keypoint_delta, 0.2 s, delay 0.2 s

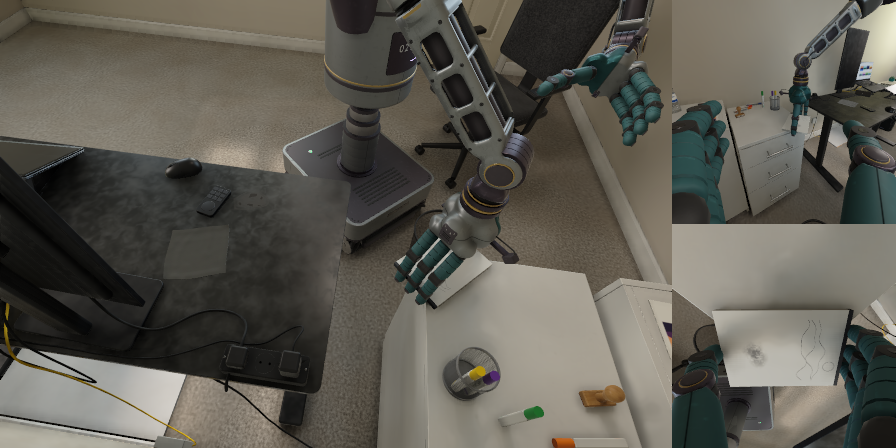R 310 754 436, -1 100 -1, -81 -1 -58, 202, tips 0 -120 231, 37 115 233, 0 116 234, -37 116 234. L 668 499 749, -61 7 -79, -79 -1 61, 202, tips 0 120 232, 37 -117 234, 0 -117 234, -37 -117 234. Camera 1494, 3 81 59, 100 -4 0

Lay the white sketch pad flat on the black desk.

R500500500491499494510499507t500525508i500480506m500481506r500480506 L500500500500500500500500500
